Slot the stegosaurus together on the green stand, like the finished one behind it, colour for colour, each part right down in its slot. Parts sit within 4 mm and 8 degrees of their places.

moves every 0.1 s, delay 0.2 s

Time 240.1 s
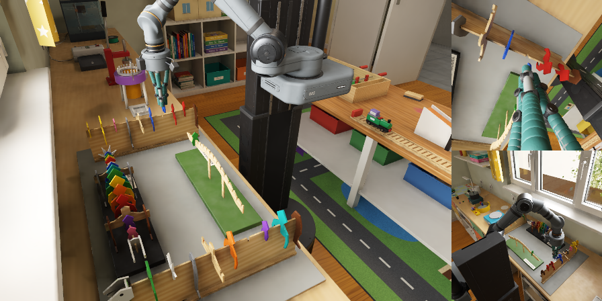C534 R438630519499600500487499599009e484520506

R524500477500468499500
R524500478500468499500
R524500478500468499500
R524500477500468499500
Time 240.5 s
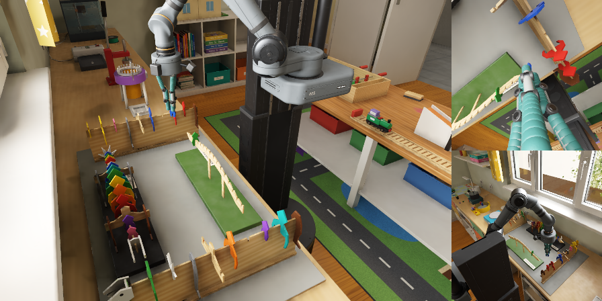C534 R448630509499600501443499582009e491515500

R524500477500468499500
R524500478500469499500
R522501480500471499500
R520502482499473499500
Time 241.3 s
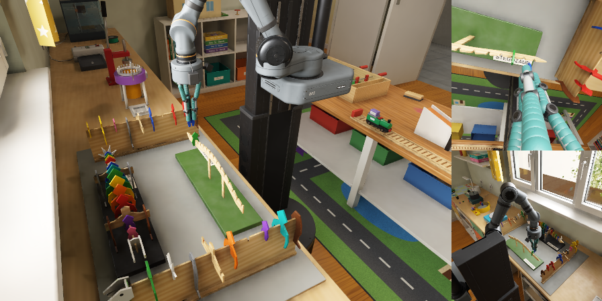C534 R467631492499600500400499510009e502509490

hold
R500510500
R500519500501500500500
R499521500
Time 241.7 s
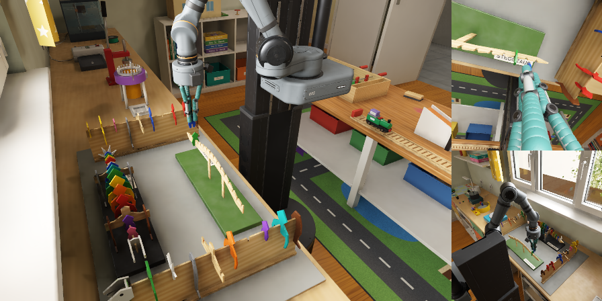C534 R467631491499600500400499507009e502509489

R499518500
R500516500
R501514500
R500514500
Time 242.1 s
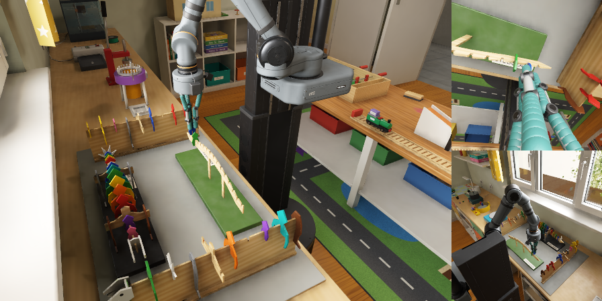C534 R467639491500600501400500507009e495513489

R500514500
R500512500
R500508500
R500504500
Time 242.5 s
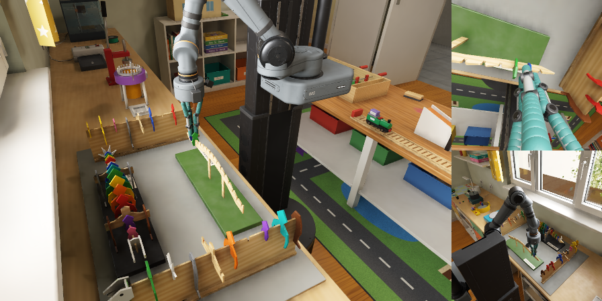C534 R467646491499600501400499507009e490517489

hold
hold
R500501500500500500515
hold
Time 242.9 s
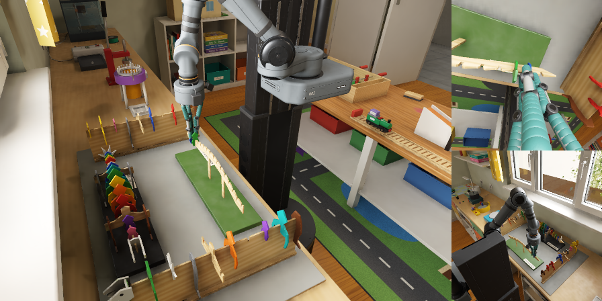C534 R467648491499600501400499507009e489519489

hold
hold
hold
hold
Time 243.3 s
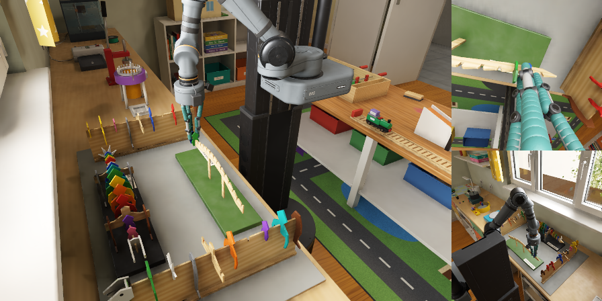C534 R467648491499600501400499507021e489519489

R499495500
R498485501
R490471505500503500500
R477455510500507500500
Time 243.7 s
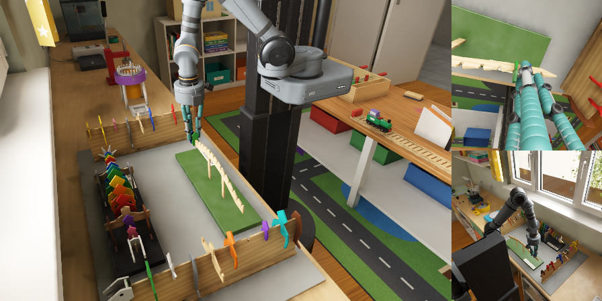C534 R467648491499600501400499507024e489518489

R464454515499510499500
R454466519499513499500
R449482522500514499500
R448493522500515500500
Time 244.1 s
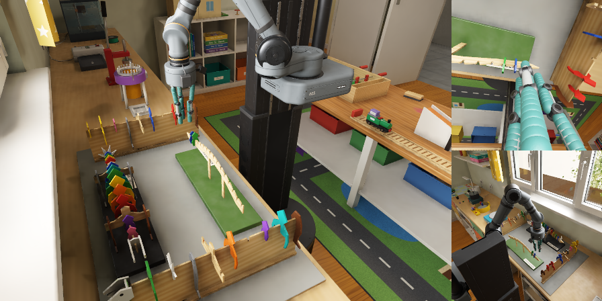C534 R458631495499600501401499516024e496511492

R447499522500515501500
R448501522500515501500
R450504521499514501500
R453511520499513501500
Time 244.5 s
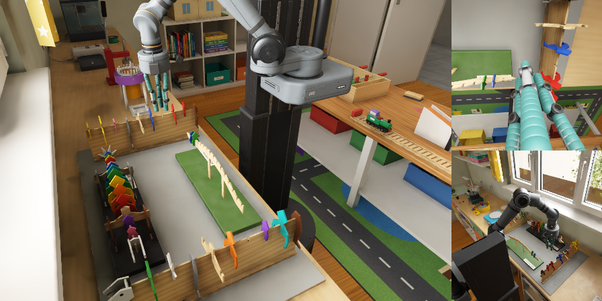C534 R439626503500600501406500535024e484518499

R463521516500510501500
R478531509500506501500
R490530503
R497521501
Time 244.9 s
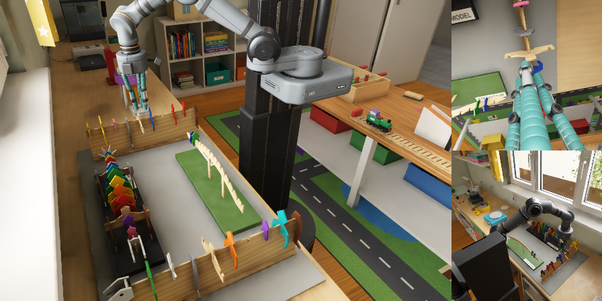C534 R417631512501600500416501554024e470532506

R499511500
R500505500
R500502500500500501500
hold
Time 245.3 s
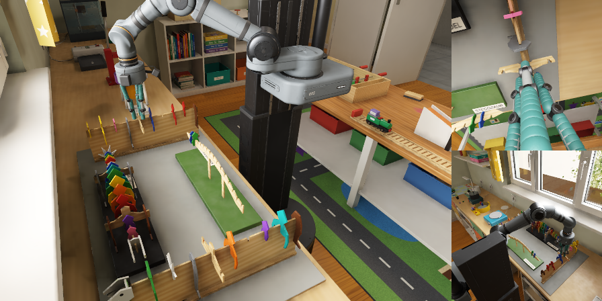C534 R414640513500600500417500556024e466538507

hold
R500500500500500500476
hold
hold
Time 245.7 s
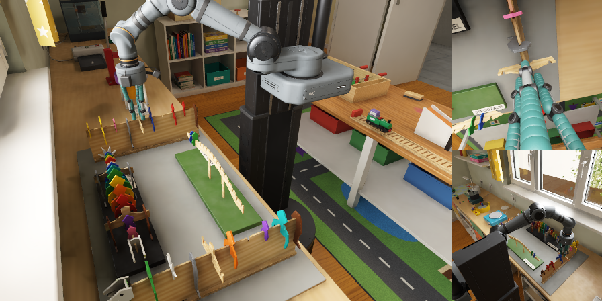C534 R414640513500600500417500556024e466538507

hold
hold
hold
hold
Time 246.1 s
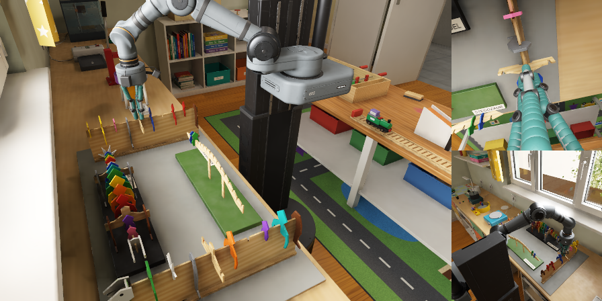C534 R414640513500600500417500556010e466538507

hold
R501499499
hold
R500497500
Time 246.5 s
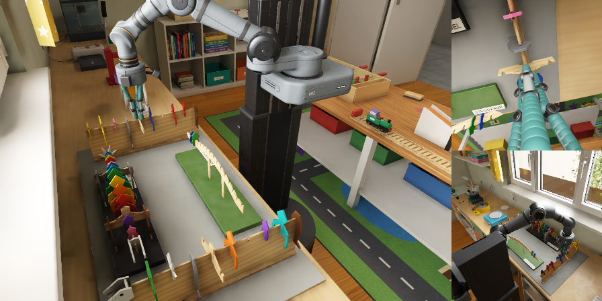C534 R414640513500600500417500556009e466538507

R500492500
R500482500
R501471499
R506469494500498500500
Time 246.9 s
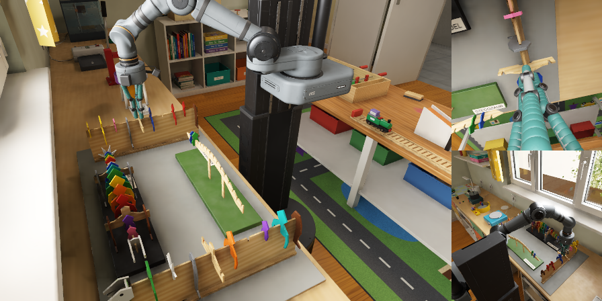C534 R414639513500600500417500556008e467537507

R514477487500493500500
R524487476500487500500
R533495465500483499500
R539499459501480499500
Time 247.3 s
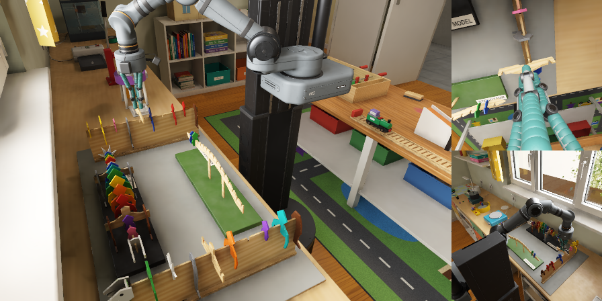C534 R417627511499600500414499552008e472529505

R542500457501478499500
R542500458500478499500
R541500458500478499500
R541500458500478499500
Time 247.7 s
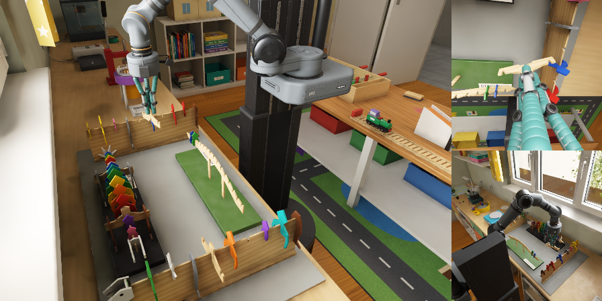C534 R433626494499600500403499525008e483519493

R541500457500478499500
R541500457500479499500
R541500458500479499500
R541500458500478499500
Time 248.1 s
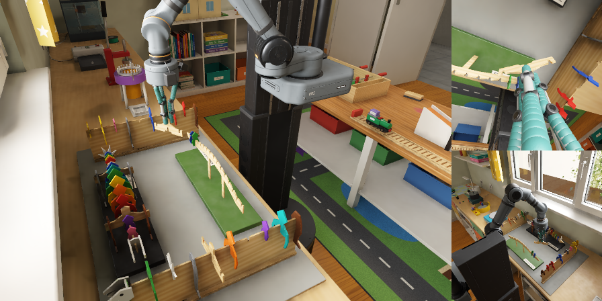C534 R451626475499600500400499492008e495513482

R541500458499478499500
R541500458499478499500
R541500458500479499500
R540500458500479499500
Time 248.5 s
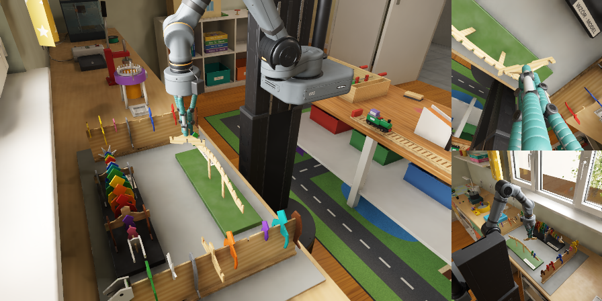C534 R469626457499600500408499460008e507510471

R540500458500478500500
R539504459499479500500
R537511462499481499500
R528515471500485499500
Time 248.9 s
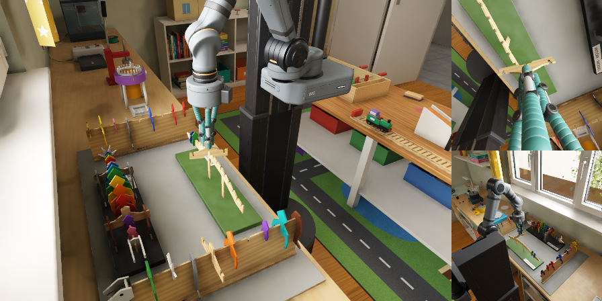C534 R486626438499600500426500432008e519508461

R516514482499491500500
R506510492499496500500
hold
R500500500
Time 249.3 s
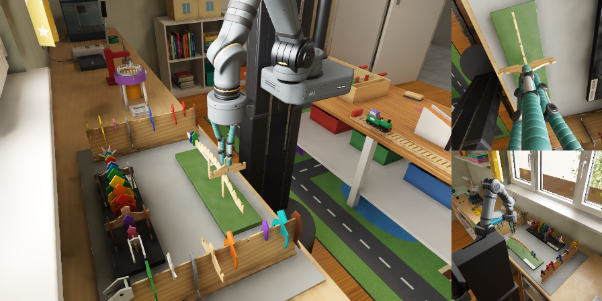C534 R499632425499600500443500418008e524511451

hold
hold
R499506500
R499511500
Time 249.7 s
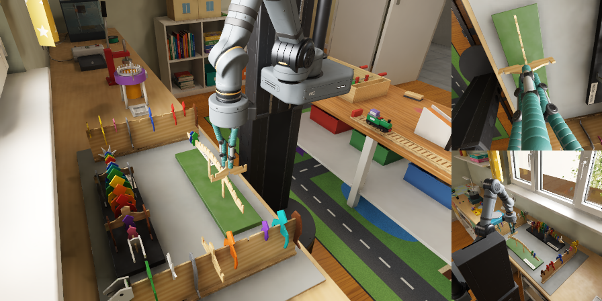C534 R499633425500600500444500417008e524511451

R500513500
R500512500
R500512501
R500513500
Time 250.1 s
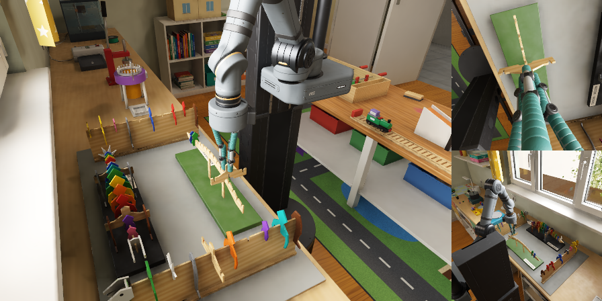C534 R499636425500600500444500417008e522513448

R500514500
R500514500
R500512500
R500509500
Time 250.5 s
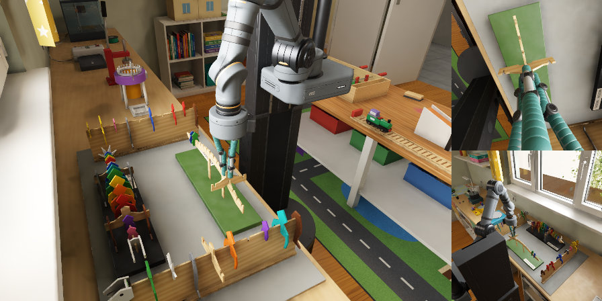C534 R499642425500600500444500417008e519516445

R500504500
hold
hold
R500501500501500500516
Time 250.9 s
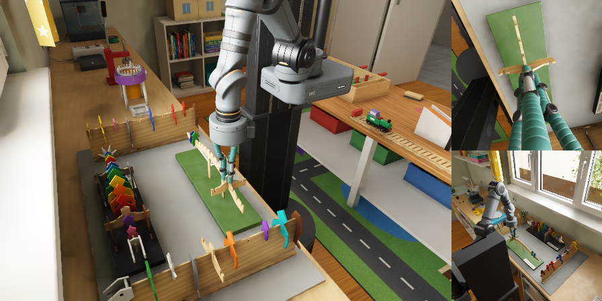C534 R499646425500600500444500417008e517519443

hold
hold
hold
hold
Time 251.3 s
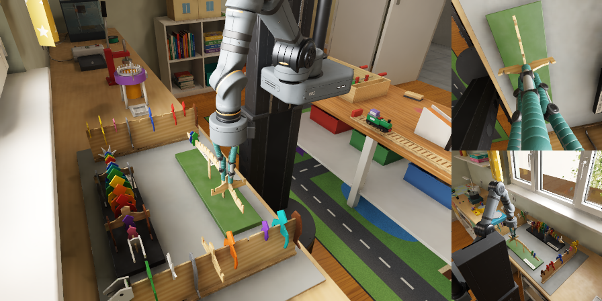C534 R499646425500600501444500417015e517519443

hold
R500494500
R500485500
R502473496499504500500
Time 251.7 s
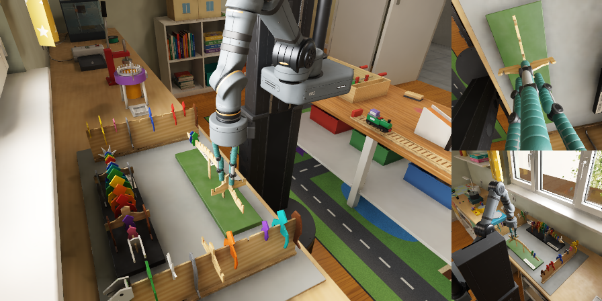C534 R499646425500600501444500417024e517519443

R505461488500511500500
R509463479500518499500
R513478469500525500500
R515493464500531500500
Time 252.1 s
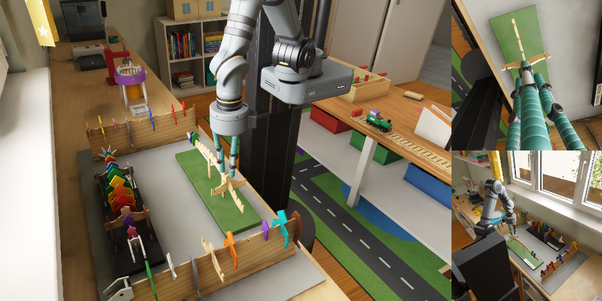C534 R500635423500600500438500421024e523513448

R515499462500532500500
R515500462500532500500
R516500462500532500500
R516500462499532500500
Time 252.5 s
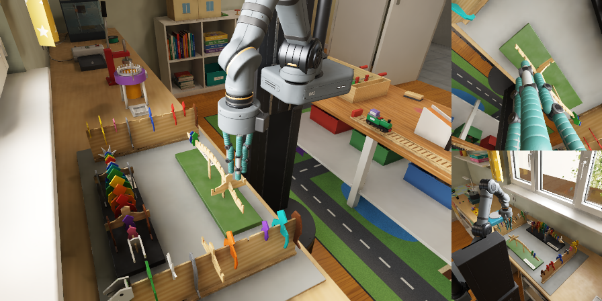C534 R506629408500600500411500454024e531514442

R515500463499532500500
R515500463499532500500
R515500463499532500500
R515502464499531500500
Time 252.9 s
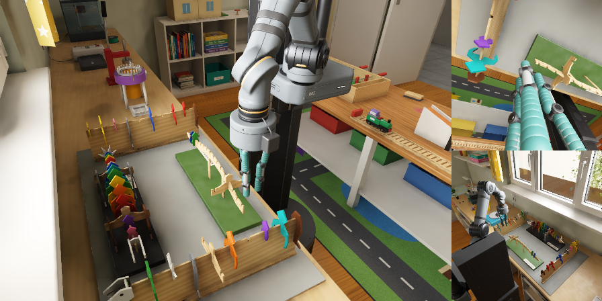C534 R513629392500600500400500500024e536519433

R514504467499528500500
R511512474499522500500
R506524484499513501500
R502526493499506500500
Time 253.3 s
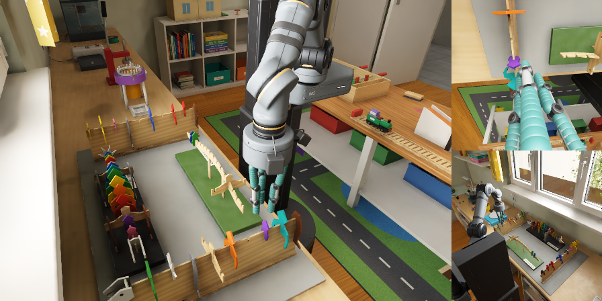C534 R519630377500600500411500545024e540527424

R500519498499502500500
R499509500
R500504501
hold
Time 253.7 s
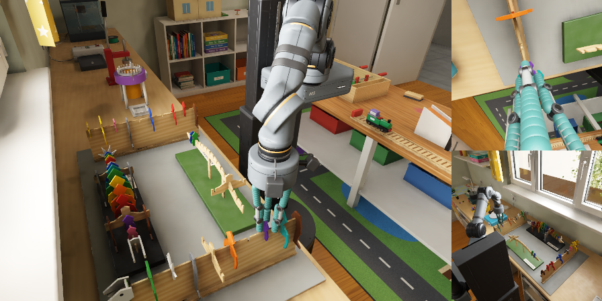C534 R521639372500600500417500556024e541534419

R500500500
hold
R500499500500500500476
hold
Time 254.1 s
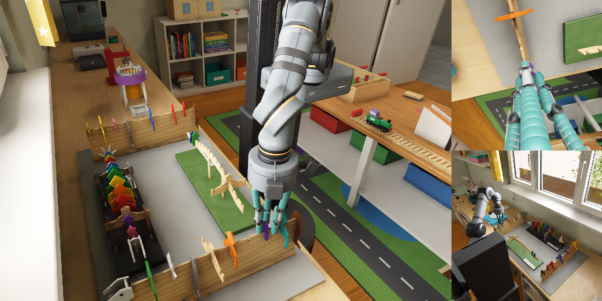C534 R521640372500600499417500556024e541534419

hold
hold
hold
hold
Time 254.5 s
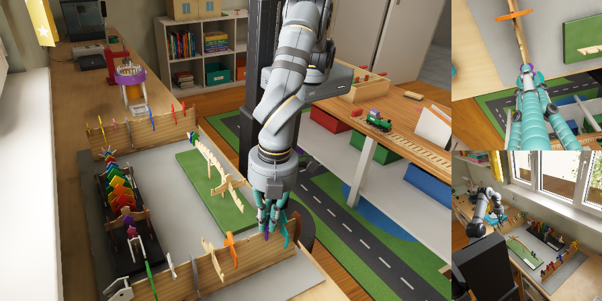C534 R521640372500600499417500556010e541534419

hold
hold
R500497500
R500492500
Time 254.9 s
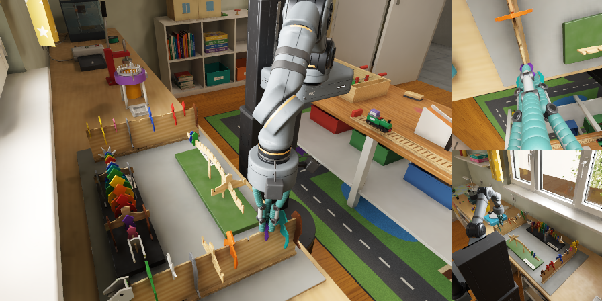C534 R521640372500600499417500556009e541534419

R500485500
R500477501500499500500
R498477504500496500500
R496485511500490500500
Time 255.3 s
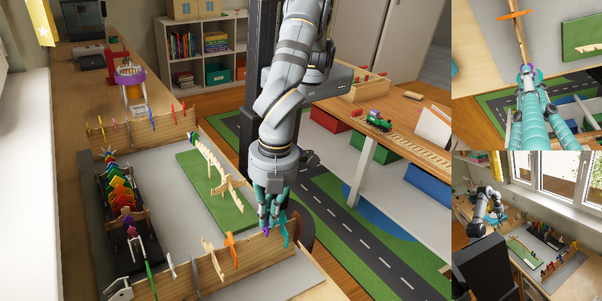C534 R521636372500600499417501556008e541532420

R492494519500482500500
R489498527501474500500
R487500532501470500500
R486500533501468500500
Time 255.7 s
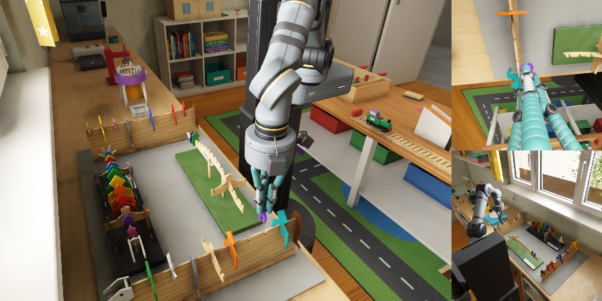C534 R519630377500600498409500543008e541526424

R487500533501468500500
R487500533501468500500
R487500533501468500500
R487500533501468500500
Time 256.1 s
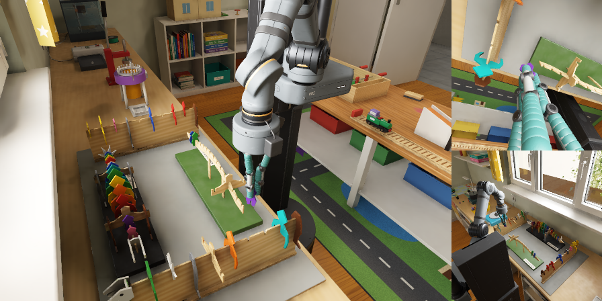C534 R513630392500600499400499491008e537520432

R487500533501468500500
R487500533501468499500
R487501532501469499500
R488501529500471500500
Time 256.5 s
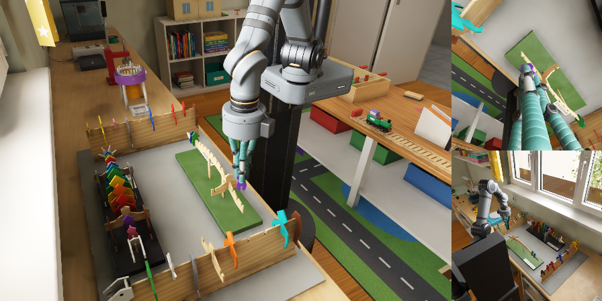C534 R507629407500600499416499446008e532514441

R491502523500477500500
R495502513501487500500
R498502506501494500500
hold
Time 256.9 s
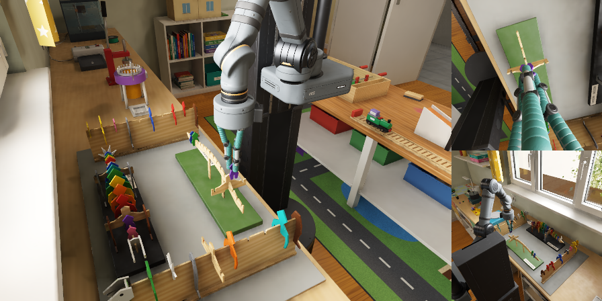C534 R502630418500600499442499419008e527511448

hold
hold
R500511499
R499521499
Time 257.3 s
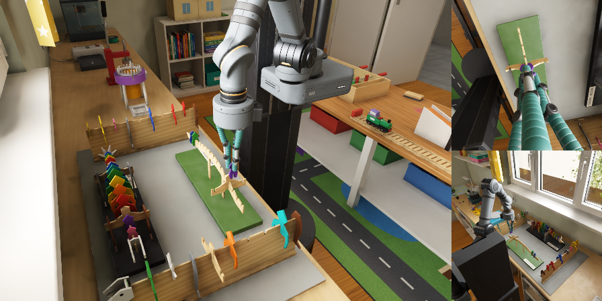C534 R502630419500600500444500417008e526511448

R500524499
R500521500
R500517501
R500514500
